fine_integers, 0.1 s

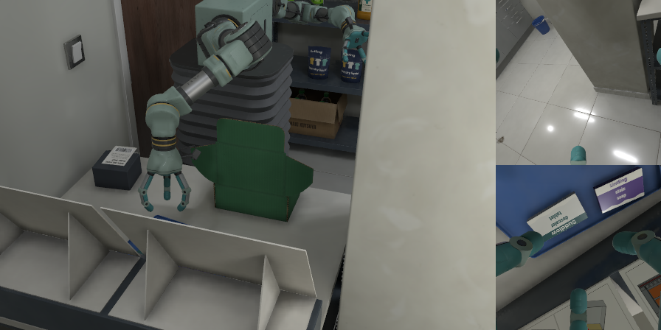R 129 -738 179, 5 -20 -98, 43 -88 20, 71, tips 0 -44 146, 37 22 146, -37 22 146. L 434 220 258, 58 -73 -35, -77 -63 4, 142, tips 0 82 147, 71 -41 147, -71 -41 147. Base. Camera 775 -1771 1051, -32 78 -54, 93 37 -1
12947,-73782,17898,28640,6489,75,7074,0,-4358,14645,3721,2171,14622,-3748,2200,14617,43378,22016,25843,20251,-9300,13768,14210,0,8202,14656,7110,-4104,14652,-7109,-4104,14653,0,0,0

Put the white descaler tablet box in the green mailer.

12264,-75350,10933,30127,6685,31,7115,0,-4377,14649,3745,2191,14626,-3771,2219,14621,43384,22028,25834,20254,-9297,13773,14210,0,8202,14656,7110,-4104,14652,-7110,-4105,14652,-1,2,3
